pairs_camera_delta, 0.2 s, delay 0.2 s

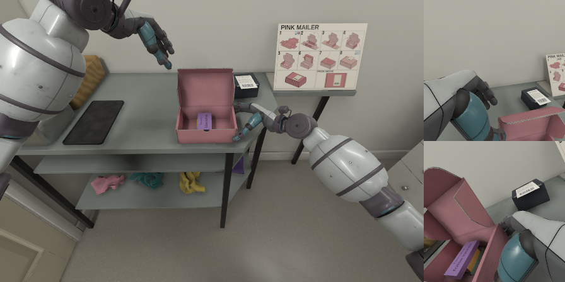R 79 -70 755, -89 33 30, -4 -73 68, 119, tips 20 -26 145, 30 139 147, 6 135 153. L -137 -259 588, 48 49 73, 11 79 -60, 54, tips 22 -21 153, 30 -95 155, 6 -95 154. Base. Head 0 46. Camera 526, 0 -70 -72

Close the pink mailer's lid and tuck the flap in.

R: position x=+0 y=+0 z=+0 rotation rx=-0.1 ry=+0.1 rz=-0.1 thumb thumb_x=-2 thumb_y=+10 thumb_z=+3 index index_x=+0 index_y=-14 index_z=+5 middle middle_x=-1 middle_y=-14 middle_z=+2 | L: position x=+70 y=-34 z=-6 rotation rx=-3.9 ry=-11.4 rz=+13.1 grip=+1 thumb thumb_x=+0 thumb_y=+0 thumb_z=+0 index index_x=+0 index_y=+0 index_z=+0 middle middle_x=+0 middle_y=+0 middle_z=+0 | base forward=+0 left=+0 turn_left=+0.0 | head pan=+0.1 tilt=-0.1
